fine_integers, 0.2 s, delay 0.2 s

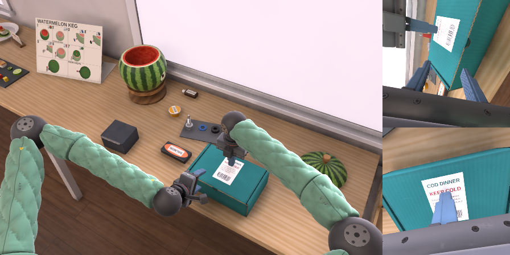R 856 -12 109, 0 0 -100, -8 -100 0, 0. L 717 52 134, 85 -8 -51, -51 4 -86, 57. Base. Camera 135 -271 1095, 60 35 -72, 47 -88 -5
85603,-1182,10883,31374,-1308,8,0,71673,5244,13413,-15372,16735,-9511,5737,0,0,0

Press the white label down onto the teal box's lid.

82862,-860,9752,31369,-1310,10,0,70339,13680,17050,-16668,18171,-8024,10039,-13,-3,1
